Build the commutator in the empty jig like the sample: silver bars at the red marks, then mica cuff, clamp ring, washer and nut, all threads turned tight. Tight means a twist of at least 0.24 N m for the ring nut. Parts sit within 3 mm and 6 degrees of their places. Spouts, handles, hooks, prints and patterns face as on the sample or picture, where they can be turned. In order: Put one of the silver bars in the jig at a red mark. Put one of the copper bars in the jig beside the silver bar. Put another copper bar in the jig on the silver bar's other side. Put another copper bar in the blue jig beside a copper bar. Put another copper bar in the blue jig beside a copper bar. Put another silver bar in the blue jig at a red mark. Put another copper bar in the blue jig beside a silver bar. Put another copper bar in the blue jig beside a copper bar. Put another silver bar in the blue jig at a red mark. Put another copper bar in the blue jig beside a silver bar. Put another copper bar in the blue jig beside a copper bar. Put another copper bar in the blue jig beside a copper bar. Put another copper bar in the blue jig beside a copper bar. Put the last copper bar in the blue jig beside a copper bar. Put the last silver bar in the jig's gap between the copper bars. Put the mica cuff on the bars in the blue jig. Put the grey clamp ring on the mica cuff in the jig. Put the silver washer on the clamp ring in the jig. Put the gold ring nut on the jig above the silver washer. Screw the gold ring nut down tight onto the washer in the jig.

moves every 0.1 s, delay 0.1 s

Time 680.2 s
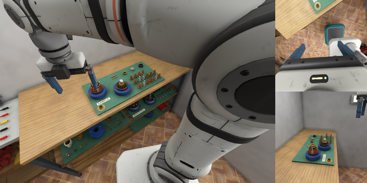C548 R447575322499600501599501516110e528515275

hold
B503500505
B509500516
B518501535
R499501501 B527501555
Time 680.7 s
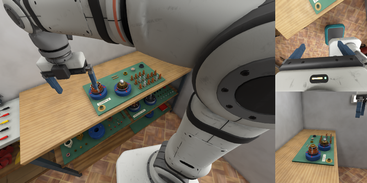C548 R447575323499600501599501516110e528515274

R499500499 B535502573
B540503586
B543503596
B544504601
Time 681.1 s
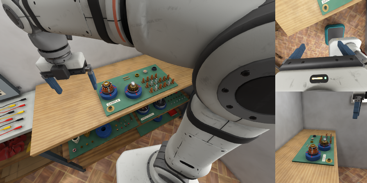C548 R447575322499600501599501516110e529515273

R499500500 B541504599
B535504591
B527505576
B519508554
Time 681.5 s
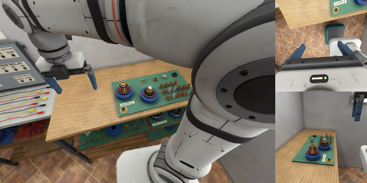C548 R447575322499600500599501516110e528515273

R499501501 B509508528
R501500500
R502499500
hold
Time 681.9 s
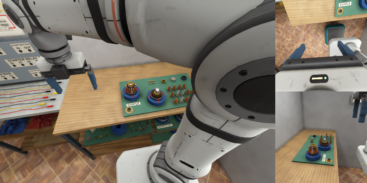C548 R447575322499600501599501516110e528515275

hold
R505502502500501500460 B500500500
R511505506500503500460
R523511513500506500460
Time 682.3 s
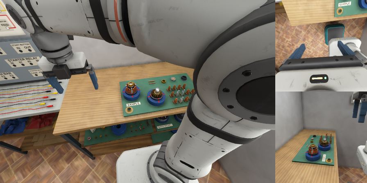C548 R448576323499600501599500515108e528515275

R533515518500509500460
R542519522500512500460
R547522525500514500460
R550524527500516500460
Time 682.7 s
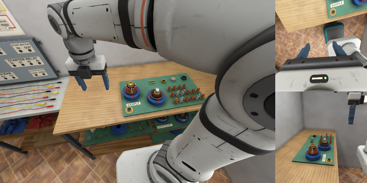C548 R462583331499600500600501502072e533515271

R551523527500517499460
R551524527500518499460
R550524527501518499466
R550524527501519499500
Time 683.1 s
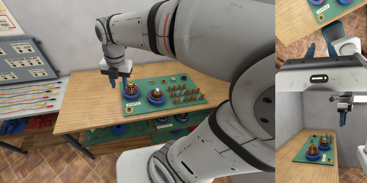C548 R481591340499600500598501481040e536515267

R550523527500519499500
R550524528500519499500
R550524528501520499500
R551524528501520499500
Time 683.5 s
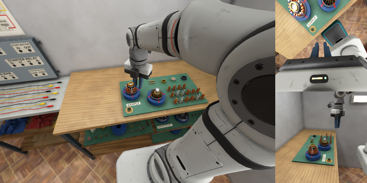C548 R504602352499600500588500453015e533515268

R550524528500520499500
R550524528500520499500
R550524528500520499500
R550524528501520499500
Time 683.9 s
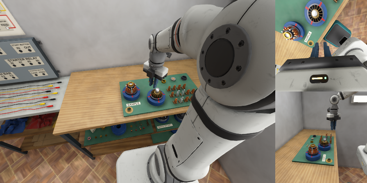C548 R522611362500600500574500432015e531515277

R550525528501519499500
R550526528500518499500
R550526528500518500500
R549527528500518500500
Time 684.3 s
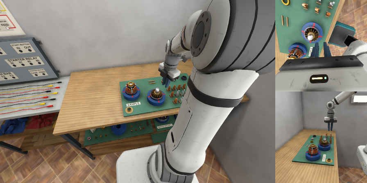C548 R545622374500600500550500414015e533517292

R549528528500517499500
R548530527500516499500
R546532527501515499500
R539533522501512499500
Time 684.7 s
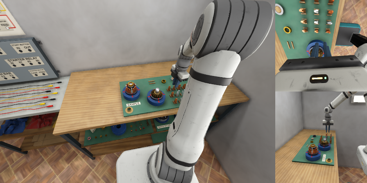C548 R562632383499600499531500405015e541522308

R530533517500509499500
R518527511
R508519506
R502509502
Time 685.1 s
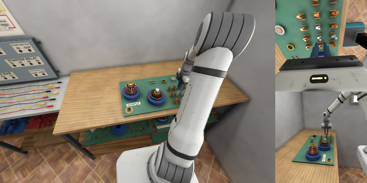C548 R575646390500600499518499402015e549530321

hold
hold
hold
R501502501
R503506501501500500500
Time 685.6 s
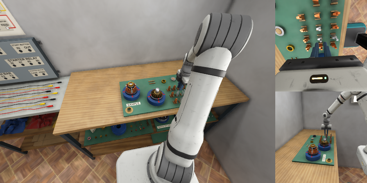C548 R575648391500600500518500402015e550530323

R503511501
R501515500
R500515500
R500512500
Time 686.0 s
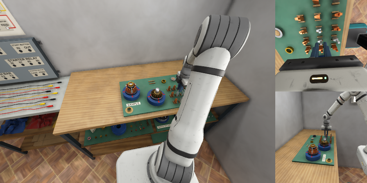C548 R576652391500600500518500402015e551532325

R500506500
hold
hold
hold
R500500500500500500485
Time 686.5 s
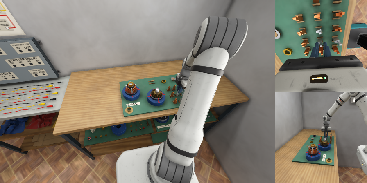C548 R576655391500600500518500402015e552533326

hold
hold
hold
R500497500
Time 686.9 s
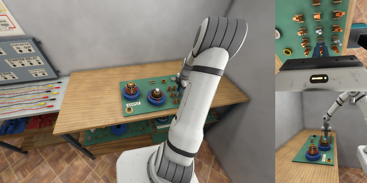C548 R576655391500600500518500402007e552533326

R500491500
R500480500
R500468499
R492462496
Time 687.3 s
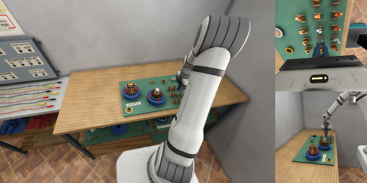C548 R576650391500600500518500402007e551532324

R477464489
R462471483
R454480479
R451487478
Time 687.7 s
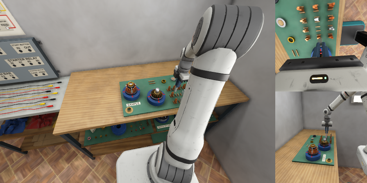C548 R566636386500600501518501402007e545525314

R450492477
R452494478
R456497480
R466499485
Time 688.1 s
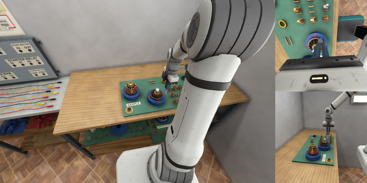C548 R548633379500600501518501402007e536520303

R477501490
R488501495
hold
R499500499
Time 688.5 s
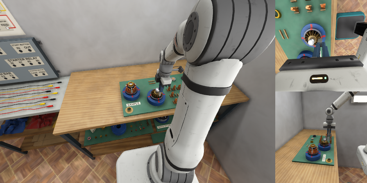C548 R537633374500600501518501402007e533519299

hold
hold
R499504501
R499510502
R499514504
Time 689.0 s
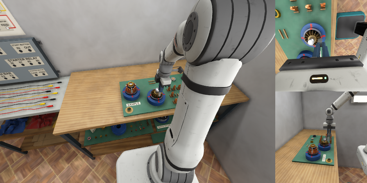C548 R537634374500600501518501402007e533519299

R499515505
R499514504
R499514502
R500513501
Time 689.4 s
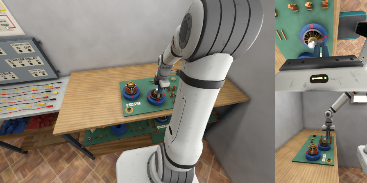C548 R537640376500600500518500402007e533520304

R500511500
R500508500
R500505500
hold
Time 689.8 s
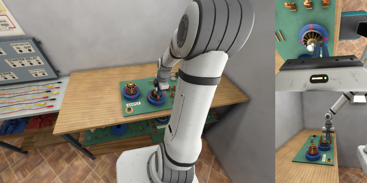C548 R536645376500600500518501402007e533522308

hold
R500500500
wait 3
R500500500500500500510
R500500500500500500508
hold
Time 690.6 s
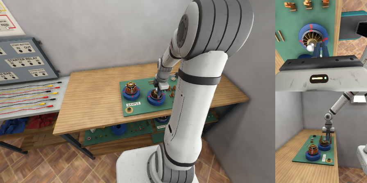C548 R536645376500600500518501402007e533522308

hold
R500498500
R500493500
R501484500
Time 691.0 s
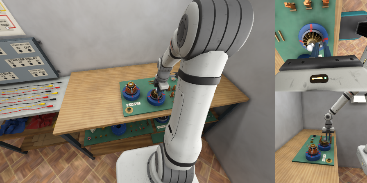C548 R536645376500600500518500402015e533522308

R503472501
R512472506500501500500
R530491514
R545513521
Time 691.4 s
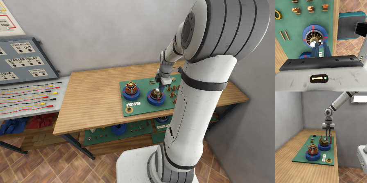C548 R540635378500600501518501402015e533520303

R550526523
R547528521
R542528519
R534525515
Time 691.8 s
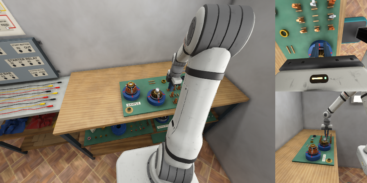C548 R559645386499600500518500402015e541525315

R521519509
R510512504
R503506502
hold
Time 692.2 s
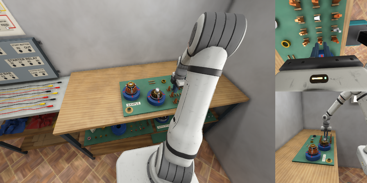C548 R567652389500600500518500402015e547530323

hold
hold
hold
R499505499
R499510499500499500500
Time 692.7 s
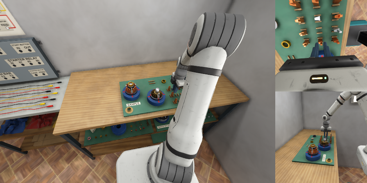C548 R567652390500600500518500402015e547530323

R500512500
R500510500
R500506500
hold
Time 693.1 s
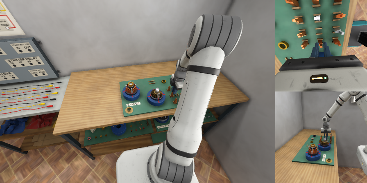C548 R567657389500600500519500402015e547532326

hold
hold
R500499500500500500485
hold
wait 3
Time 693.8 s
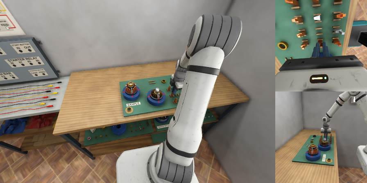C548 R567657389500600500519500402007e547532326

hold
R500497500
R500493500
R500483499
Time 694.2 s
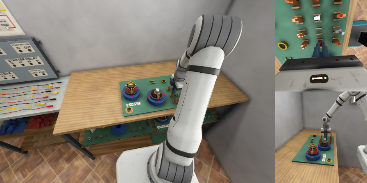C548 R567656389500600500519500402007e547532326

R498473499500499500500
R490467494500494500500
R477469487500488500500
R466473481500483500500
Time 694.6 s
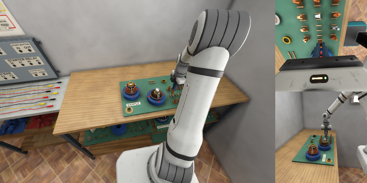C548 R564645388500600500524500403007e545528320

R460477479500481500500
R461482479500482500500
R464487480499485501500
R472492484499489501500
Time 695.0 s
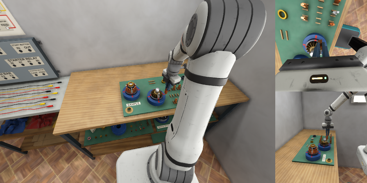C548 R549637380501600501547500412007e537522308

R481496490499493501500
R490499495
R496500498
hold
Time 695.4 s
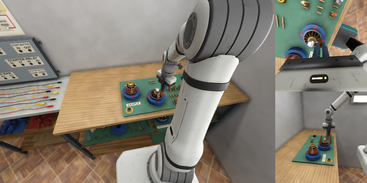C548 R542635376500600500554500416007e534520303

hold
R499504501501500500500
R499509501
R498513503
R497515504
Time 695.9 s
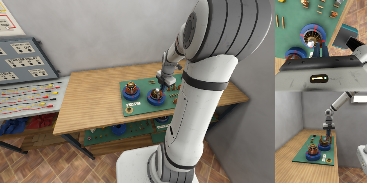C548 R541637376500600500554501416007e534520304

R497515503
R499514502
R500513500
R500512500
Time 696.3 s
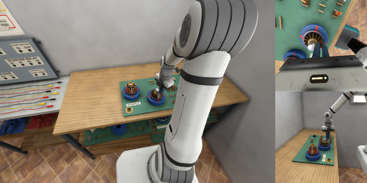C548 R540643378500600500554501416007e534522308

R500508500
R500504500
R500502500
hold
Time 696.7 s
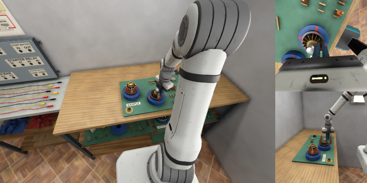C548 R540647378500600501554501416007e535523311

hold
R500500500
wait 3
R500500500500500500510
R500500500500500500508
hold
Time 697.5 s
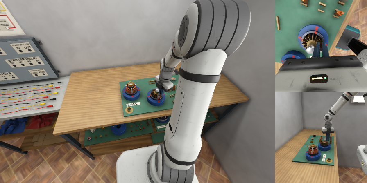C548 R540647378500600501554501416007e535523311

hold
R500498500
R500494500
R500486500
